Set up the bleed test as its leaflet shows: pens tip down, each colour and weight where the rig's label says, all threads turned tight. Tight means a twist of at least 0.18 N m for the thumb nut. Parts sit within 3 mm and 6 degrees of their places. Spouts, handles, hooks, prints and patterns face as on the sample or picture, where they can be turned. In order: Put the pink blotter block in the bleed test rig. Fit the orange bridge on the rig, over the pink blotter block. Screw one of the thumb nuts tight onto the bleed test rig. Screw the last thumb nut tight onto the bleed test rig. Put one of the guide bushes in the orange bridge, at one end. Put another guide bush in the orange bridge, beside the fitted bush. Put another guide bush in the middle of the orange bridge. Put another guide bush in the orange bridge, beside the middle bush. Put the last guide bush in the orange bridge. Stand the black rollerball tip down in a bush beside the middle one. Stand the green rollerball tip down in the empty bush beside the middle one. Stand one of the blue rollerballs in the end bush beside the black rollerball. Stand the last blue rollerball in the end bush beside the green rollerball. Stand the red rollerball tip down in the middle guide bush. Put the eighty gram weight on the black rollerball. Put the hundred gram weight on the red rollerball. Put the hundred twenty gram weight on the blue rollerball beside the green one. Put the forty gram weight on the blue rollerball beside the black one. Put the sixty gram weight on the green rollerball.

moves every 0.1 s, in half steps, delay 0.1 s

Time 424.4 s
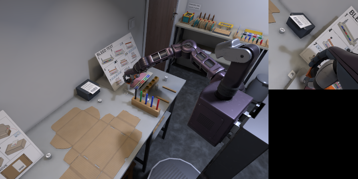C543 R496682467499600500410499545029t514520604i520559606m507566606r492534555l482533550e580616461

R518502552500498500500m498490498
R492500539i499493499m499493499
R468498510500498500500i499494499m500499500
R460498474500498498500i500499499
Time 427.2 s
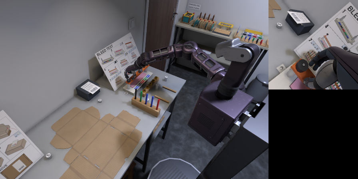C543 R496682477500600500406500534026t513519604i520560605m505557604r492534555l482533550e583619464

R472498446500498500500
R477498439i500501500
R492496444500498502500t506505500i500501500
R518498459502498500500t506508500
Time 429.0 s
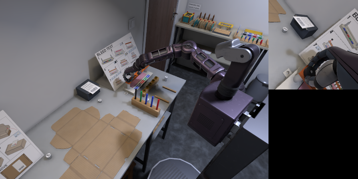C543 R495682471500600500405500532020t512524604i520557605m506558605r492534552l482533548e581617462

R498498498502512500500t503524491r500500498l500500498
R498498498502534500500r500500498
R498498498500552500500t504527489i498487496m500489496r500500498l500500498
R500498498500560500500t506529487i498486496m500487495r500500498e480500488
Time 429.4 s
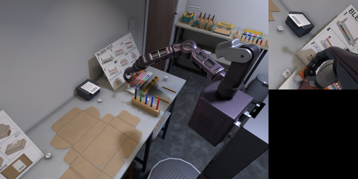C543 R495682471500600500411500545020t510524604i520557605m505558605r492534550l482533545e580616461

R500498500500560500500l500501498e481518492
R500498500500560500500t509529487r499501499
R502498500500562500500
R502498500502562498500t511529487l500501499
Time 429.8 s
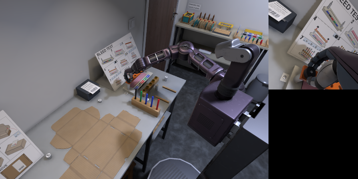C543 R495682471500600499437500577019t507525604i521556605m506558605r492534548l482534543e575617459

R500498498502548498500
R500498498500526500500t514529487i496486495r500501499
hold
hold
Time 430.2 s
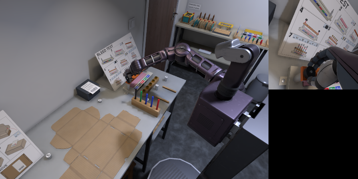C543 R495682471500600500460500592018t507525604i521556605m506557605r491535547l482535543e570617454

Rt511523491i497490496m499490496
Rt504508498i499496499m500496499
Rt499499500i500501500m500501500
Rt499497500i500503500m500503500
Rt500496500i500505500m500505500
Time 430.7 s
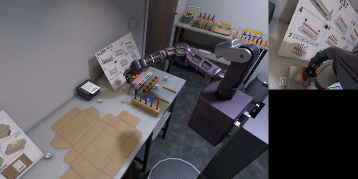C543 R495682471500600500460500592022t507523604i522557605m506558605r491535547l482535543e570617454

Rt503493500i499505500m500505500r500499504l500499503
Rt505495500i499503500m500501500r500499503
Ri499500500r500499506l501498505
Rt503500500l500500503
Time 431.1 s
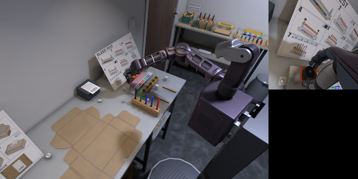C543 R495682471500600500460500592032t510517604i521562605m506562605r492534550l482534545e570617454

Rr500500504
R499498496500494500500t501501500i499500500r500500503l500499503
R498498498500468500500t501505500i499498500m500498500r500500501l501499502
R500498498500440500500t501500500i500501500m500501500r500500501l501499502
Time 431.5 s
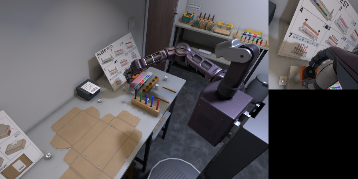C543 R495682471500600500457500590031t512518604i520561605m506561605r492534555l482533549e570617454

R502500498500424500500t501505500i500497500m500498500l501500500
R502500498500422500500t500499500i500501500m499500500
R500500498500422500500t500506500i500497500m500497500r500500499
R500498498500426500500t501513497i499494499m500493498r500500497l500500498
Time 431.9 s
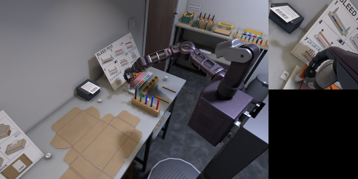C543 R495682471500600500418500557027t513520604i520560605m505560605r492534555l483533550e578617460

R500498498500450502500t501517495i499491498m500492497
Rt500496500i500501500m500501500r500500501l500500501
R498498498502496500500t498494501m500501501r500500502
Rt498501500i500499500m500500501
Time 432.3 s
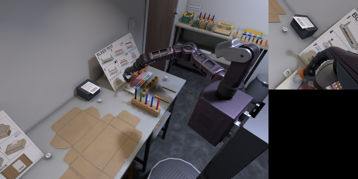C543 R495682471500600499405500532024t514522604i520559605m505559604r492534554l482533549e582621464

Rt500516496i499493499m500493498r500500499l500500499
Rt503528490i499487497m499488495r500500497l500500498
Rt503530488i499486496m499486494l501500498
Ri499486496l501500498
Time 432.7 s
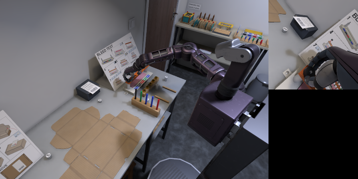C543 R495682471500600500405500531020t513524604i520557605m505557604r492534553l482533548e582621463

Ri498486495m500487495r500500498l501500498
Rr500500498
Rr500500498l500500498
R500498498500504500500
R500498498500522500500r500500498l500500498
R500500498500542500500
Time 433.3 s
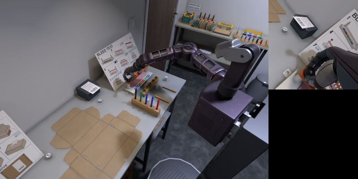C543 R495682471500600500405500532019t513524604i520556605m504557604r492534550l482533545e582620463

R500500498500552500500
R500498498500554500500r500501498l500501499
R500498500500556500500
R502498500500556500500t509528488m500486494
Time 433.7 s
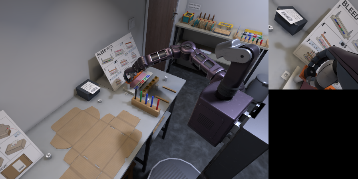C543 R495682470500600500420500560019t508525604i521555604m505557605r492534549l482533544e578618461

R502498500502556498500t512528488i497488496r499501499l500501499
R504498503502556498500
R504498501500556500500t515528488m499485494
R506498501500554500500t517528488r500501500l500501500
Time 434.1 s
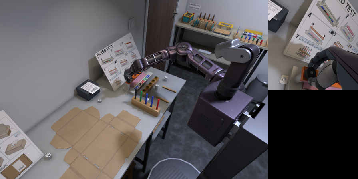C543 R494682470500600500448500586018t504525603i521554604m506558605r491535547l482534543e572617456

R506498501500536500500
R501498496500516498500t517528487i497486495m499488495
hold
Rt515528487i498484495m500493497
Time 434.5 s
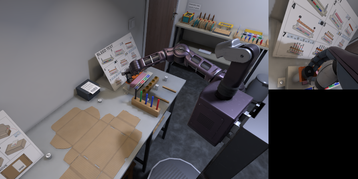C543 R496682471500600500472500596016t508526603i520556605m505553603r491536547l482535543e568618453

hold
Rt508515495i498491497m500497499
Rt499500500i499500500m499500500
Rt500498500i499502500m500502500
Rt500496500i500504500m500504500
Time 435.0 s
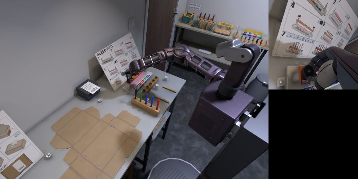C543 R496682471500600501472500596018t507525603i520558605m504552603r491536547l482535543e567618452

Rt503492500i500506500m501507501r500500501l500500501
Rt505492500m501509501r500499504l501498504
R499500496t505494501i500501501m501508502r500499503l500499503
Rt503498501i500499500m501504501r500499505l501498504
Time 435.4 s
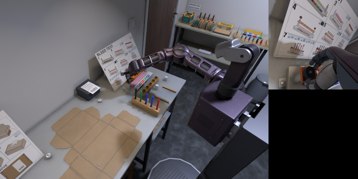C543 R495682471500600500472500596032t510517604i520563605m505561604r492535550l482534545e567618452

Rm500500501r500500503l500500503
hold
Rt500501500r500500502l500500501
Rl500500501
hold
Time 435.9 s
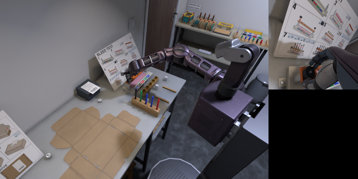C543 R495682471500600500472500596033t512516604i520562605m505562605r492535554l482533549e567618452

R500500498500494500500t500501500m500499500r500499501l501499501
R500500498500464500500t501506499i500498500m500497499
R500498498500432500500t500501500i500501500m500499500
R502498498500412502500t501507499i500497500m500496499
R502498498500408502500t500500501m500499500
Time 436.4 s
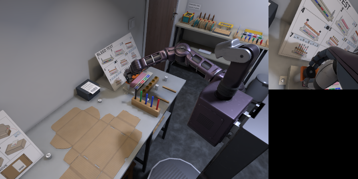C543 R495682471501600500450500587028t513519604i520561605m505560605r492534555l482533550e571617456

R500498498500408500500t500506499i500496500m500497499
R498498498500414500500t501513496i499493498m500494498r500500498l500500498
R498498498500444502500t500498500i500499500m500500501r500500501l500500501
Rt499496501m500501501r500500501l500500501
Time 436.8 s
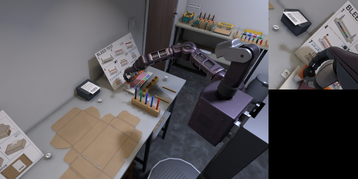C543 R495682471501600500409501541022t513523604i520558605m505558604r492534555l482532549e581620463

Rt498496501i500501501m500502501
Ri500501500m500495500
Ri500501500
hold
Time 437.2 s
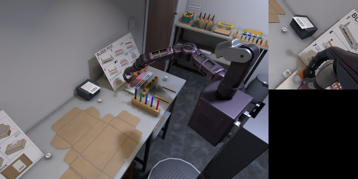C543 R495682471500600500405500532027t513519605i520559605m505558605r492534556l482532550e582621464

Rt501512497i499494499m500495498r500500499l500500499
Rt502524492i499488497m500490495r500500497l500500498
Rt503531488i498484496m499486493l501500498
Rt502521493i499490497m499489495l501500498
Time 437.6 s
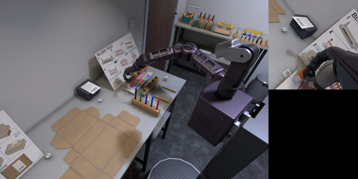C543 R495682471500600500405500532021t513523604i520557605m505556605r492534554l482532549e582621464

Rt502519494r500500498l501501498
Rt503522492i499489497m500489495r500500498
Rt503520493i499490497m500490496r500500498l500500498
R501498496502502500500i499491497r500500498l500500498
R501500496500520500500r500500498
R501500496500540498500t503519494r500500498l500500498
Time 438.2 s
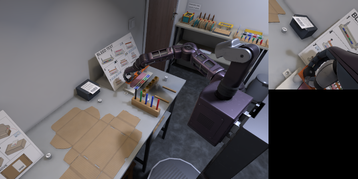C543 R495682471499600500405500533020t512523604i520557605m505556605r492534551l482533546e582621464

R501498496500552498500t503521493i498490497m500489495r500501498l500501498
R500498498502556500500t504520493m500488495e473480481
R500500498500556500500t505518494i498491498
R500498498500556500500t507521492i498490497m499487495r500501499l500501499
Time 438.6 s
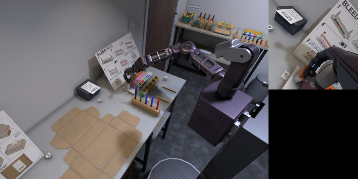C543 R495682471500600500420500560020t509524604i520556604m505557605r492534548l482534544e578617461

R502498498500556500500t510524491i498489497m499486494
R502498498500556500500t511527489i498488496m499484493
R504498501500556498500t513527489i497488496r499501499
R501498496500552500500i497487496m499486494
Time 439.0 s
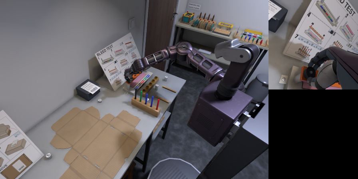C543 R495682471500600500449500586018t507525603i521555605m505556605r492535547l482535543e572617456

R499498494500534500500t514526489i497486495m500488495
hold
R495498493500502500500i497484495m500492497
hold
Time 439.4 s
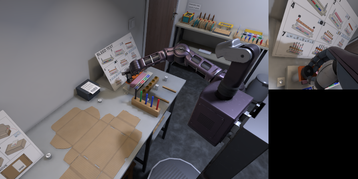C543 R496682471500600500472500596015t508526603i521556605m505552603r491536547l482535543e568617453

Rt514525489i497484494
Rt508513496i499491497m500497498
R493500495t500499500i501500500m501500500
Rt500498500i500502500m501503500
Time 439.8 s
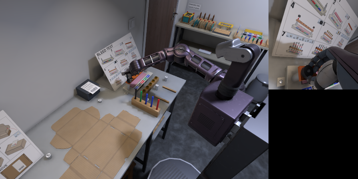C543 R496682471500600500472500596015t508526603i521557605m504551603r491536547l482535543e567617453

Rt501496500i500504500m501504500
Rt503493500i500507500m500508500r500500501l500500501
Rt505492501i500505500m500509501r501497503l501498502
Rt505493501i499501500m500508501r500498505l500498504
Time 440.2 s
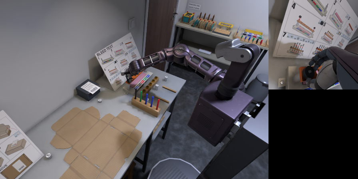C543 R495682471500600500472500596028t509520603i521562605m505558604r491536547l482535543e567617452

Rt503498501m500503501r500499503l500499503
Rr500500502l500500502
Rr500500502l500501503
hold
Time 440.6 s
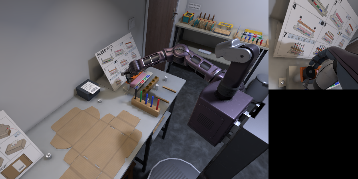C543 R495682471500600500472500596034t512516604i520562605m505563605r492534551l482533547e567617452

Rr500500502l500500501
Rr500500502l501500501
R500496498
R500488498r500500502
R503476496500498500500l500499501
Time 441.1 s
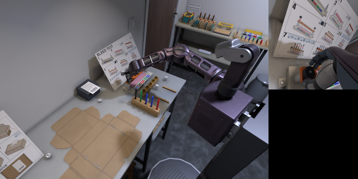C543 R495682471500600500472500596033t513516604i520562605m505563605r492534554l482534549e567617452

R516468493500492500500
R531466488500484500500
R550480483500474500500t500506499i500498500m500498500r500500499
R563500481500466500500t500501500i500501500m500501500r500501500
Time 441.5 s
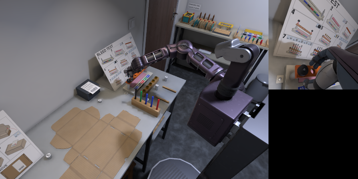C543 R499676470500600500464500593033t513516604i520562605m505562605r492534555l482533550e571613455

R567512478500464500500t501508499i500497500m500497500r500500499l500500499
R568514476500464500500t500498500i500500501m500499500r500500501l501500500e571484534
R568518476500464498500i500499500
R565526478500464498500t500496501
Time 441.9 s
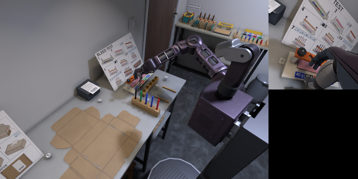C543 R512678466499600500442499582027t513521604i520561606m505560605r492534555l482533550e586609463

R552544482498470500500
R538560485498480500500
R520554492500490498500
R507538495500496498500
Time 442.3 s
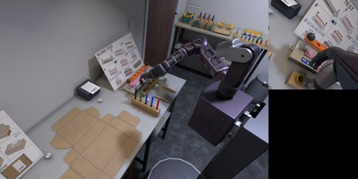C543 R523688463500600500428500570030t513517605i520561605m505561605r492534556l483533550e596612468

R499518496
hold
hold
hold
R500512498
